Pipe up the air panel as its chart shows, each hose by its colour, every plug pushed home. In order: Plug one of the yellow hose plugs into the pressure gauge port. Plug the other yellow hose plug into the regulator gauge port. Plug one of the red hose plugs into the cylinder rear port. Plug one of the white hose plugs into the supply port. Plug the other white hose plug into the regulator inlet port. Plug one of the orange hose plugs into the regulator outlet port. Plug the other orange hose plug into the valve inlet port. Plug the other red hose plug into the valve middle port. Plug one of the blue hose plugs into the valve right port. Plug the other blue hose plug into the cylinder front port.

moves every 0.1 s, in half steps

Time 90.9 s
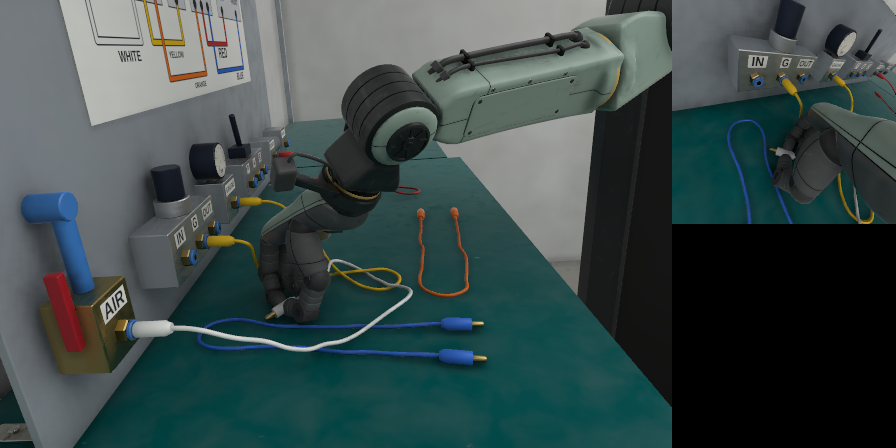C519 R479571371484597481444507583000t523545625i525570627m508552585r487549575e588498389

Rt500500501i500496501m500500502r500500502
Rt501508497i502489496m500501498r500501499
Rt502515494i503485493m500500496r500500496
Rt502516493i503485493m500500496
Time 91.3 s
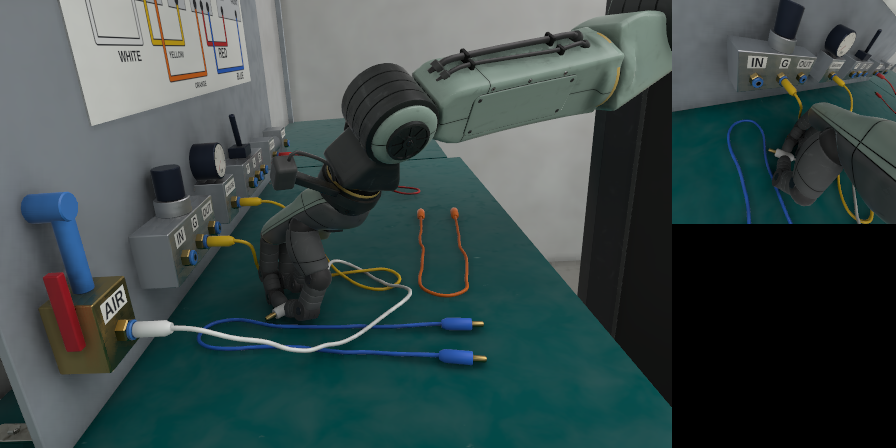C519 R479571371484597481444507583000t523543627i526567628m508553584r487549575e588498389

Rm500500496r500500497
Rr500501497
Rt502516493i503485492m500500496r500501497
Rt502517492m500500496r500501497
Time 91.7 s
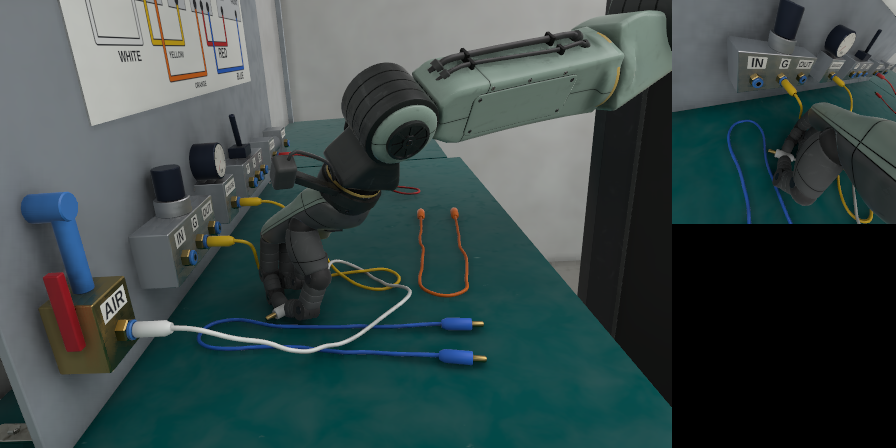C519 R479571371484597481444507583000t522543627i525567629m508553580r487550571e588498389

R502500499
R509490492i503484491m500501497r500501497
R517476484
R521460479501514502500
